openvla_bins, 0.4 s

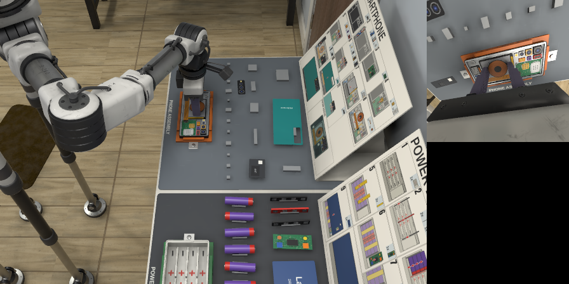R -44 -101 1229, 4 61 79, -3 79 -61, 41. Base. Camera 936, -4 -61 -79

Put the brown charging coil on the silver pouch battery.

128 129 130 128 128 128 129 128 128 128
